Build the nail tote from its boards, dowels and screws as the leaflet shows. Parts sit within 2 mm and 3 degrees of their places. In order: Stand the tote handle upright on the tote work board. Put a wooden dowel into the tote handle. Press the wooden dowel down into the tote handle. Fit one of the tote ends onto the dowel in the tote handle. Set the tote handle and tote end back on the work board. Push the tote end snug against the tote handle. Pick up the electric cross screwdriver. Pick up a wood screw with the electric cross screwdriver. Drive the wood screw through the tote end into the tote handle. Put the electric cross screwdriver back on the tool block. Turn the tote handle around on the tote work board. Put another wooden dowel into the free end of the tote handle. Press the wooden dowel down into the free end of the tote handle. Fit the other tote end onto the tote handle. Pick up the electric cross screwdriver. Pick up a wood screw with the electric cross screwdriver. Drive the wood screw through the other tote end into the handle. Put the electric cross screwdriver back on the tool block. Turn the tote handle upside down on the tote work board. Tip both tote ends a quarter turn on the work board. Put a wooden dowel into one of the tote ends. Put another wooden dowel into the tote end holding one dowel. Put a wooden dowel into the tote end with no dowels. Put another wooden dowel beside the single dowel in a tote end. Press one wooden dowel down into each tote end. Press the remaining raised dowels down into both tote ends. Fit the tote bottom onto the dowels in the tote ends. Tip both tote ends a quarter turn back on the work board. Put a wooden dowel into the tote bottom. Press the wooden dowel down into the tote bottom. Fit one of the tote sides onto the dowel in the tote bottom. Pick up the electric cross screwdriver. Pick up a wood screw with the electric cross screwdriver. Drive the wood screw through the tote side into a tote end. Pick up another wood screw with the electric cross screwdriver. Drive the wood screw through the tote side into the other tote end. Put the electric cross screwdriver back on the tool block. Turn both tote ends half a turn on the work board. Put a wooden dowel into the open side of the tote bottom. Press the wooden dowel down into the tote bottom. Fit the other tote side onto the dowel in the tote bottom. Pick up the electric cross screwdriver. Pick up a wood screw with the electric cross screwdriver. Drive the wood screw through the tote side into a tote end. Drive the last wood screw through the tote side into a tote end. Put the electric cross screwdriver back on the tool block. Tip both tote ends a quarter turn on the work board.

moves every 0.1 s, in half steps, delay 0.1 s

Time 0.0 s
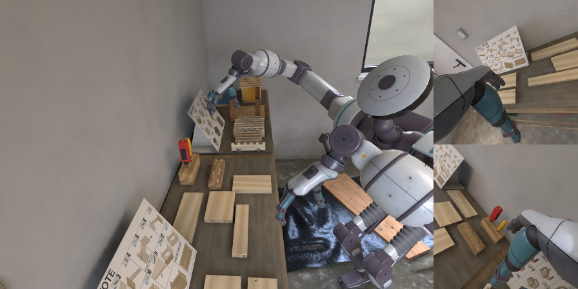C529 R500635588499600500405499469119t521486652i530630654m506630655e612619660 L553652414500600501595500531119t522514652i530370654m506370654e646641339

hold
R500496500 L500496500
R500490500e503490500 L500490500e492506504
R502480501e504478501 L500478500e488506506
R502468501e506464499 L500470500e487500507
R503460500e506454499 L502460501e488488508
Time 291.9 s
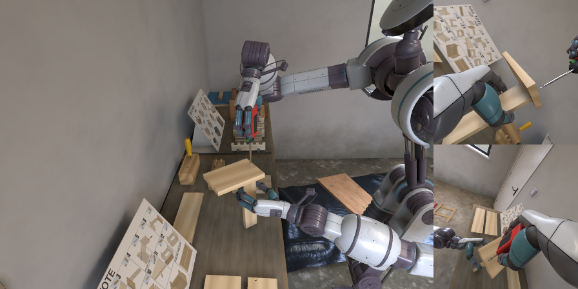C529 R521605464501600500449501414035t522529653i530584654m506585654e556612579 L517667460453492588588505547048t522476653i530408654m507408655e670695387

R497518500
hold
Rt504540486i499474491
hold
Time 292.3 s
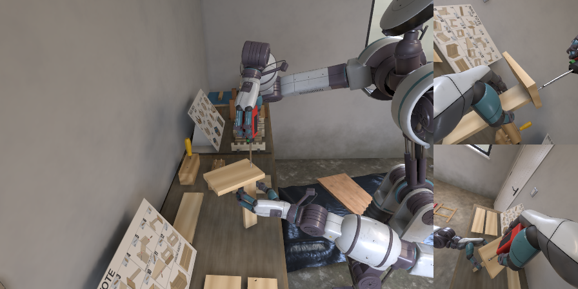C529 R521606464501600500449501414035t522529653i530584654m506585654e556613579 L517667460453492588588505547048t522476653i530407655m507408655e670695387

hold
R496516499
hold
R497516500
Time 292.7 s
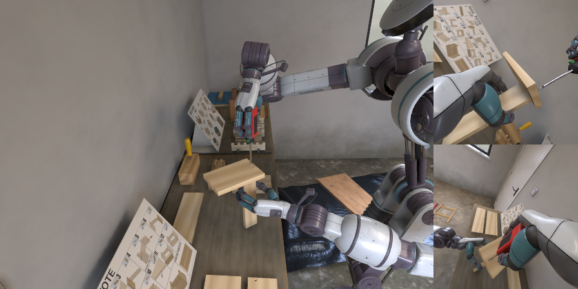C529 R521606464502600500449501414035t521529653i529584654m506585654e556613579 L517667460453492588588505547048t522476653i530407655m507408655e670695387

R497516500
hold
R496518502
hold
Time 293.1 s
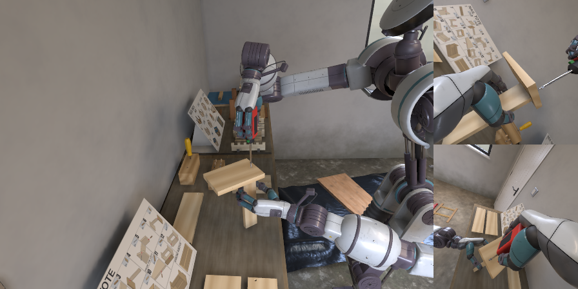C529 R521606464502600500449501414035t521529653i529584654m506585654e556613579 L517667460453492588588505547048t522476653i530407655m507408655e670695387

hold
hold
R496516499
hold
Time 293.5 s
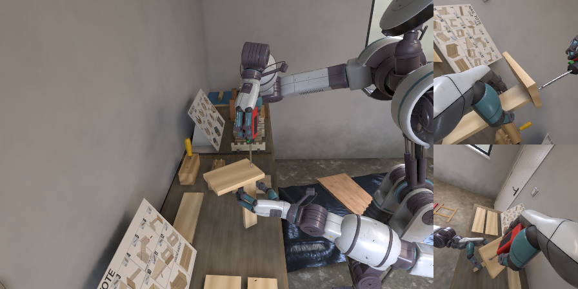C529 R521606464502600500449501414035t521529653i529584654m506585654e556613579 L517667460453492588588505547048t522476653i530407655m507408655e670695387

hold
hold
R497516500
R497518500
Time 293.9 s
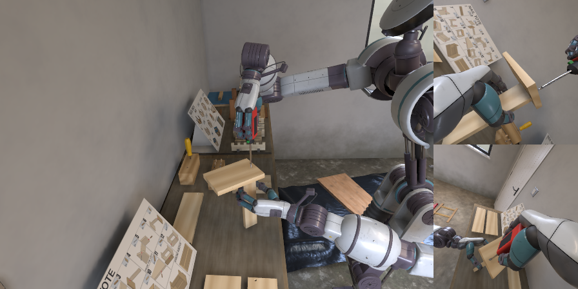C529 R521607464502600500449501414035t520529653i529584654m506586654e556613579 L517667460453492588588505547048t522476653i530407655m507408655e670695387

hold
hold
hold
R496518502
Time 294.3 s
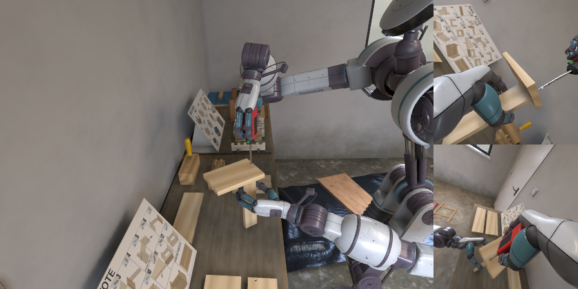C529 R521607464502600500449501414035t520529653i529584654m506586654e556613579 L517667460453492588588505547048t522476653i530407655m507408655e670695387

hold
Rt507539486i500474491
R496518499
hold
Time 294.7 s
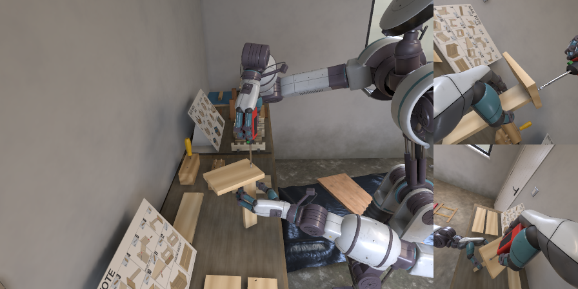C529 R521607464502600500449501414035t520529653i529584654m506586654e557614580 L517667460454492588588505547048t522476653i530407655m507408655e670695387

R497518500
hold
R496520502
R496524502
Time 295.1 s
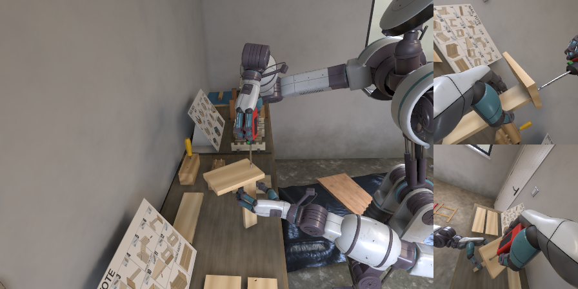C529 R521607464501600500449501414035t520529652i530584654m506586654e557614580 L517667460454492588588505547048t522476653i530407655m507408655e670695387

Rt506539487
R496526499
hold
Lt499460488i499530491m500514496
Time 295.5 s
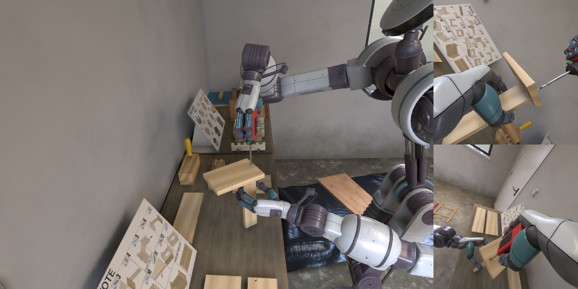C529 R521608464501600500450501414035t519529652i530584654m506586654e557614580 L517667460454492588588505547048t522476653i530407655m507408655e670695387

hold
R496524502
R496524502
R496526502
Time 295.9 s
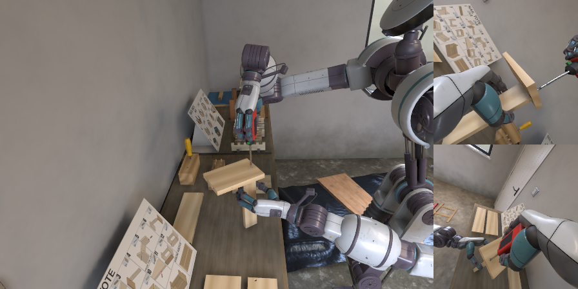C529 R521608464501600500450501414035t518529652i530584654m506587654e557614580 L517667460454492588588505547048t522476653i530407655m507408655e670695386

hold
hold
hold
hold
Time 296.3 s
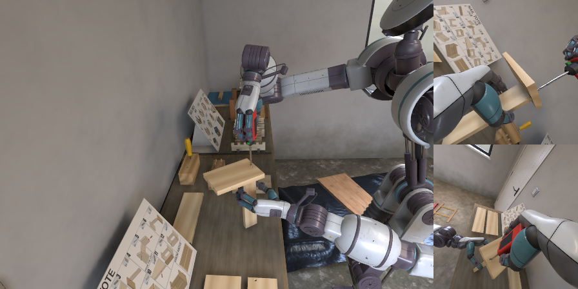C529 R521608464501600500450501414035t517529652i530584654m506587654e557615580 L517667460454492588588505547048t522476653i530407655m506408655e670695386

R494524501
hold
R496524502
R496526502
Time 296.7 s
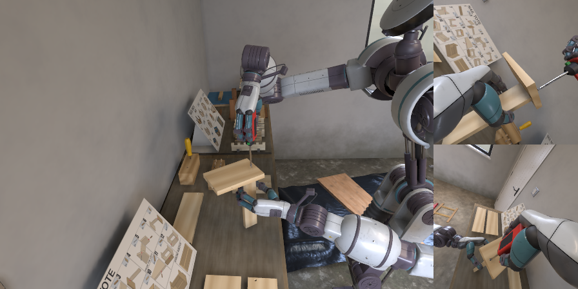C529 R521609464501600500450501414035t517530652i530584654m506587654e557615580 L517667460454492588588505547048t522476653i530407655m506408655e670695386

hold
hold
hold
hold
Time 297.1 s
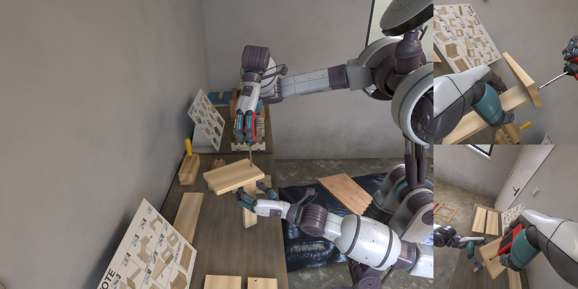C529 R521609464501600500450500413035t516530652i530584654m507587654e557615580 L517667461454492588588505547048t522476653i530407655m506408655e669695386

R494526501
hold
hold
hold
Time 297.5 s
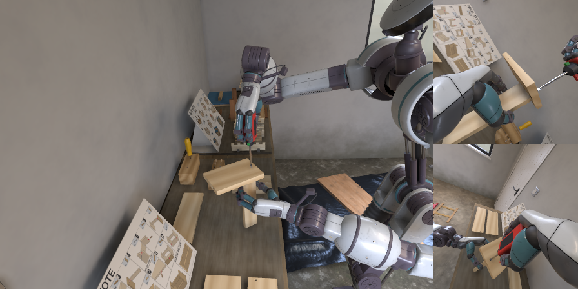C529 R521609464501600500450501413035t516530652i530583654m507588655e557615580 L517667461454492588588505546048t522476653i530407655m506408655e669695386

R496526502
hold
hold
hold
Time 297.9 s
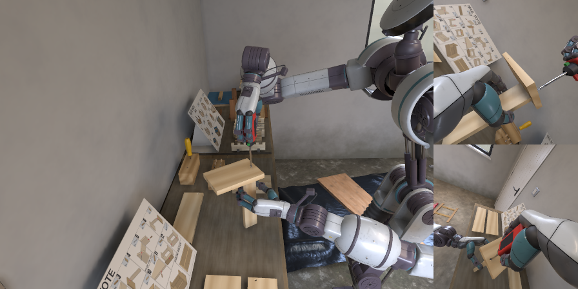C529 R521609464501600500450500413035t515530652i530583654m507588655e557615580 L517667461454492588588505546048t522476653i530407655m506408655e669695386

hold
R496526502
hold
hold
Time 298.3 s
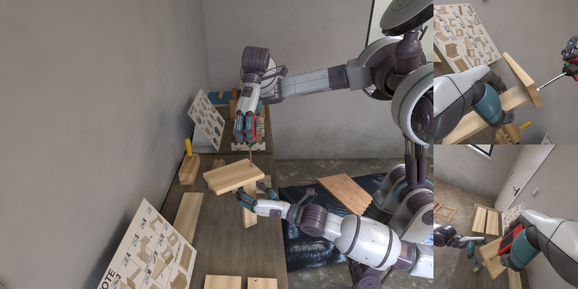C529 R521610464501600500450500413035t515530652i530583654m507588655e557616580 L517667461454492588588505546048t522476653i530407655m506408655e669695386

R494526501
hold
hold
R496526502
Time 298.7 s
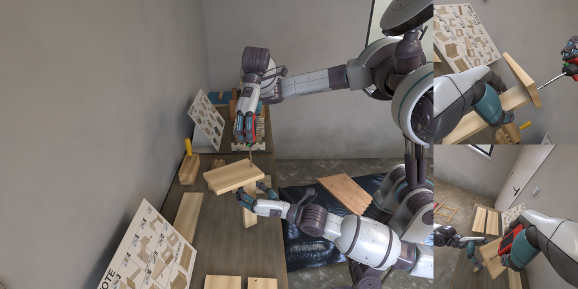C529 R521610464501600500450500413035t514530652i530583654m507588655e557616580 L517667461454492589588505546048t522476653i530407655m506408655e669695386

hold
R496526502
hold
R494526501
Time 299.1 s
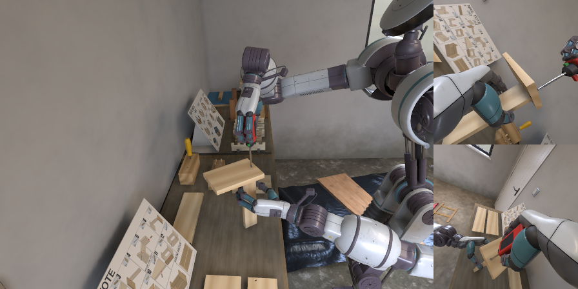C529 R521610464501600500450500413035t514530652i530583654m507588655e557616580 L517667461454492589589505546048t522476653i530407655m506408655e669695386

hold
hold
R496526502
hold
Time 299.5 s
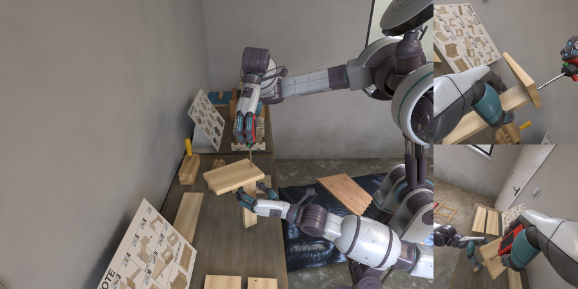C529 R521610464501600500450500413035t513530652i530583654m507589655e557616580 L517667461454492589589505546048t522476653i530407655m506408655e669695386

R496526502
hold
hold
R494528501
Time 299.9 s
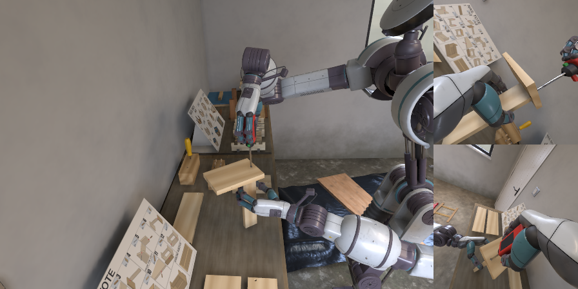C529 R521610464501600500450500413035t513530652i530583654m507589655e557616580 L517667461454492589589505546048t522476653i530407655m506408655e669695386

hold
R496526502
hold
hold
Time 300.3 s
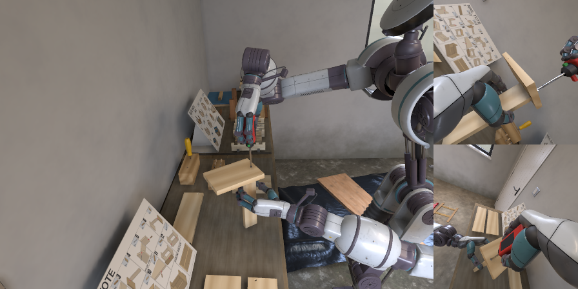C529 R521611464501600500450500413035t512530652i530583654m507589655e558616580 L517667461454492589589505546048t522476653i530407655m506408655e669695385

hold
R494526501
hold
R496528502
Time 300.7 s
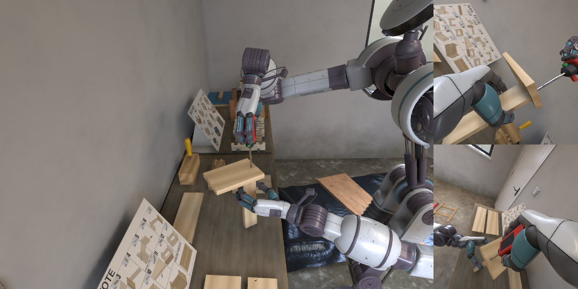C529 R521611464501600500450500413035t512530651i530583654m507589655e558616580 L517667461454492589589505546048t522476653i530407655m506408655e669695385

hold
R495526503
hold
hold
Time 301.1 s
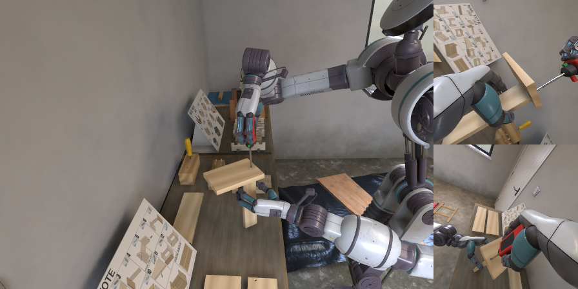C529 R521611464501600500450500413035t512530651i530583654m507589655e558616580 L517667461454492589589505546048t522476653i530407655m506408655e669695385

R496526502
R496528502
Rt513538488
hold
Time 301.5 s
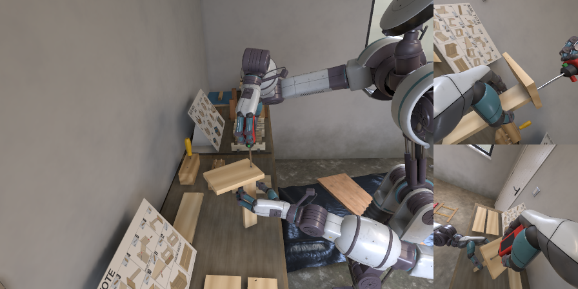C529 R521611464501600500450500413035t511530651i530582654m507589655e558616580 L517667461454492589589505546048t522476653i530407655m506408655e669695385

R494526501
hold
hold
R496526502
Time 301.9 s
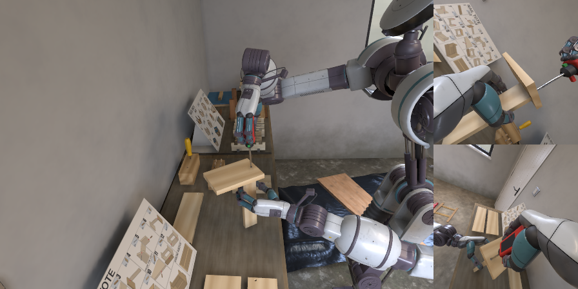C529 R521611464501600500450500413035t509530651i530581653m507589655e558617580 L517667461454492589589505546048t522476653i530407655m506408655e669695385

hold
hold
hold
hold
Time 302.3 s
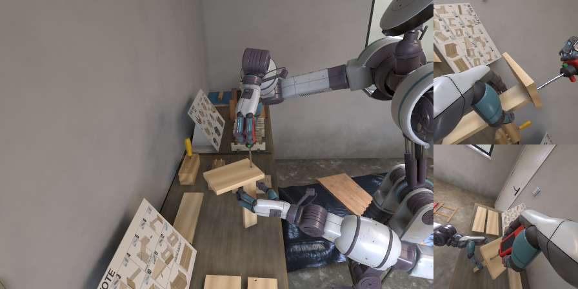C529 R521611464501600500450500413035t509530651i530581653m507589655e558617580 L517667461455492589589505546048t522476653i530407655m506408655e669695385

hold
R496526502
R496528502
hold
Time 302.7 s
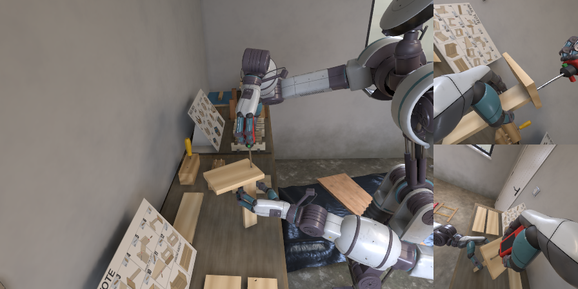C529 R521611464501600500450500413035t509530651i530581653m507589655e558617580 L517667461455492589589505546048t522476653i530407655m506408655e669695385

hold
hold
hold
hold
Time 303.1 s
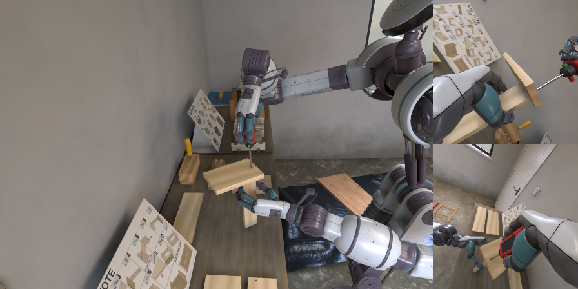C529 R521611464501600500451500413035t507529651i530580653m508589655e558617580 L517667461455492589589505546048t522476653i530407655m506408655e669695385

hold
hold
hold
hold
R496528502
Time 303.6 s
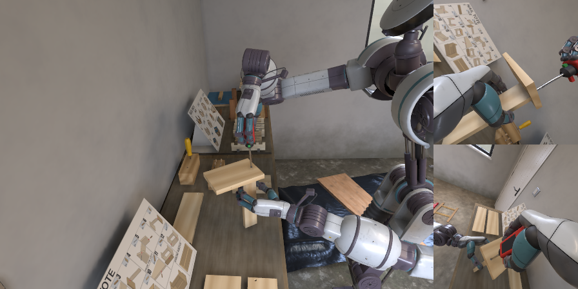C529 R521611464501600500451500413034t506529651i530579653m508589655e558617580 L517667461455492589589505546048t522476653i530407655m506408655e669695385

hold
hold
hold
hold
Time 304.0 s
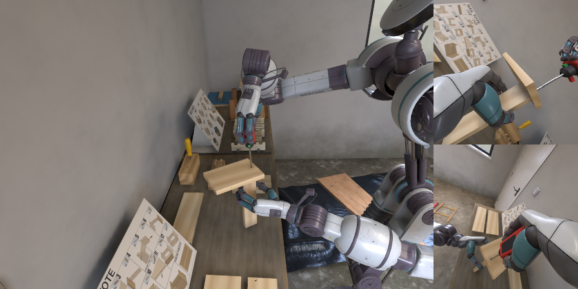C529 R521611464501600500450500413034t506529651i530579653m508589654e558617580 L517667461455492589589505546048t522476653i530407655m506408655e669695385

hold
hold
hold
hold
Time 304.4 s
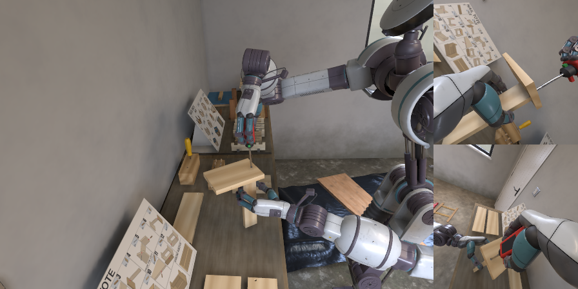C529 R521611464501600500451500413034t506529651i530579653m508589654e558617580 L517667461455492589589505546048t522476653i530407655m506408655e669695385

hold
hold
R494522501
R496516502
R496508502
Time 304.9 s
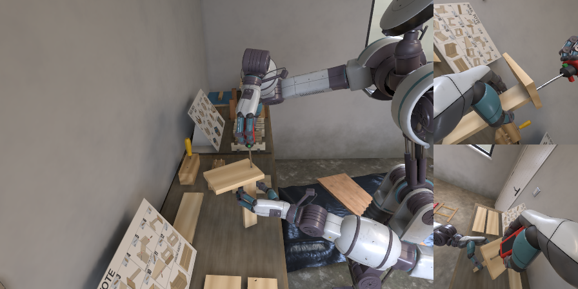C529 R521611464501600500451500413034t506529651i530579653m508589654e558617580 L517667461455492589589505546048t522476653i530407655m506408655e669695384

R496498502
R490486500
R484474497t514540488m499484495
R477472494
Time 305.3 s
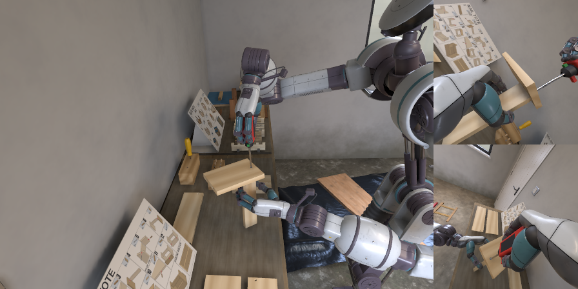C529 R520610464501600500449501414036t512528652i530581654m507587655e557616580 L517667460454492589589505546048t522476653i530407654m506408655e669695385

R474478494t507541487m500486495
R480492497
R491498498t506540487
hold
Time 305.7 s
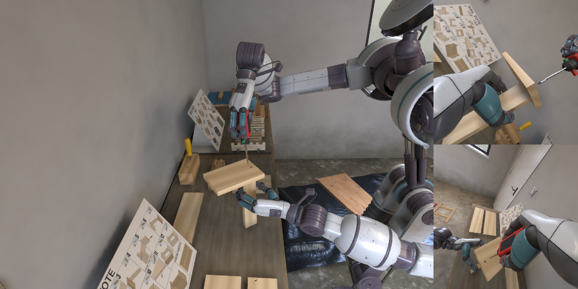C529 R516605463502600500449501414036t513528652i529581654m506587655e555612577 L517666460454492588588505547048t521476653i529408654m506408655e670695387

hold
Rt506540487
L498508499
R497504500
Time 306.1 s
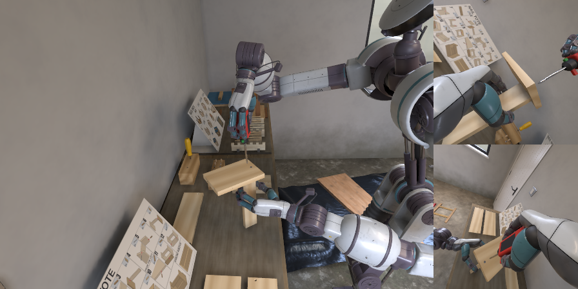C529 R516605463502600500449501414036t512528652i529581654m506587655e555612577 L517667461453492588588505547048t521476653i529408654m506408655e670695387

Rt506539487
R497504500
hold
Rt506539488
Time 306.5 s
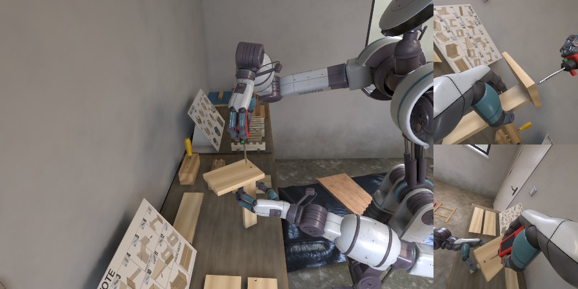C529 R516606463502600500449501414035t510529652i529581654m506588655e555612577 L517667461453492588588505547048t521476653i529408654m506408655e670695387

hold
hold
Rt506538488m501484495
hold
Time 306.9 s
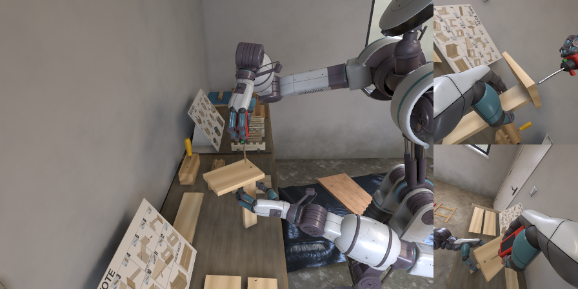C529 R516606463502600500449501414035t509529651i529581654m506588655e555612577 L517667461453492588588505547048t521476653i529408654m506408655e670695387

R495500506500504500500
R483496517500508500500
R466494539500516500500
R448494561500526500500
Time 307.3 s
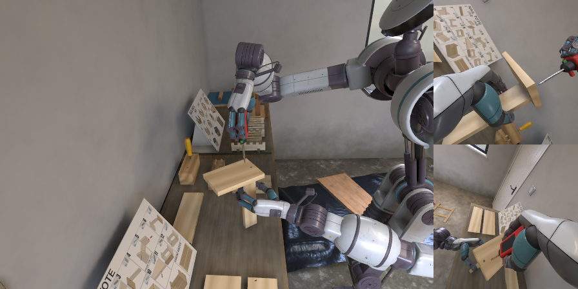C529 R515606464502600500447501415035t507529651i530580654m507588655e556612578 L517667460453492588588505547048t521476653i530408654m506408655e670695387

R436504577500536500500
R431516583502540501500
R431534583502540501500
R431546583502540501500 Li500529492m499514496
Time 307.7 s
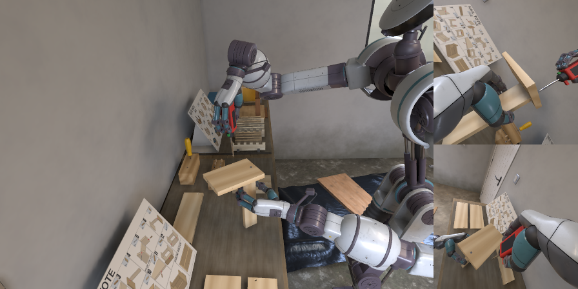C529 R503606478502600500430501429035t507529651i530580654m507588655e559612586 L517667461453492588588505547048t521476653i530408654m506408655e670695387

R430556580502542501500
R430556580502542501500
R430556580502540501500
R433556580502540501500
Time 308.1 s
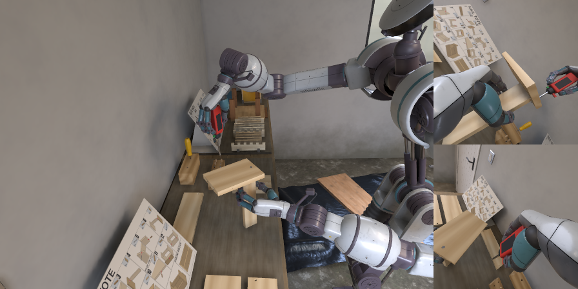C529 R489616495502600500412501452035t507529651i530580653m507588655e564616594 L517667460453492588588505547048t522476653i530408654m505408655e670695387

R432558581503542503500e520514523
R432556579503542503500e518512519
R430556580503540503500e514514514
R432556579502540501500t507538488m500483494e511516506
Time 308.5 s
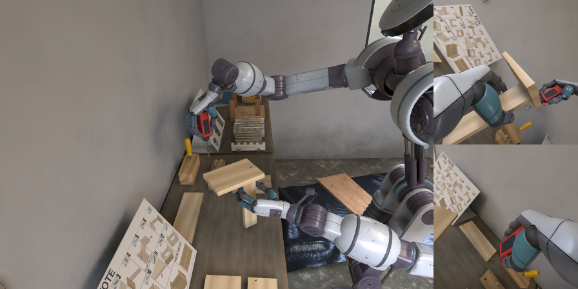C529 R476627511502600500402501478035t506529651i530580653m507588655e568619598 L517667461453492588588505547048t522476653i530408654m505408655e670695387

R430558580502540501500e507516503
R430556580502542501500e504512498
R430558580503542503500e501512493
R432556579503542503500e497510487
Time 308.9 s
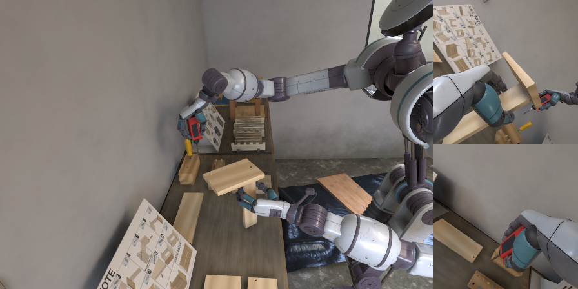C529 R463638528502600500400502506034t504529650i530579653m508589655e570621599 L517667461453492588588505547048t522476653i530408654m505408655e670696387

R434558575503540503500e493510484
R435556574503538503500
R444556563503532503500t510537489
R459554544503524503500
